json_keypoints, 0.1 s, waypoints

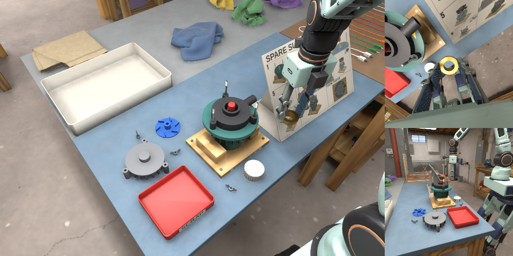R 375 -180 190, 1 0 -100, -22 -97 -1, 45. Base. Camera 65 292 724, 57 -30 -76, -50 -87 -3
{"arm": {"points": [374.1, -180.6, 310.1, 382.5, -148.3, 190.3, 367.9, -212.0, 189.9]}, "base": [0.0, 0.0, 0.000]}

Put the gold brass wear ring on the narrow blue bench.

{"arm": {"points": [360.0, -194.7, 177.5, 367.4, -166.9, 57.6, 355.1, -221.9, 57.4]}, "base": [-0.3, 0.0, 0.000]}
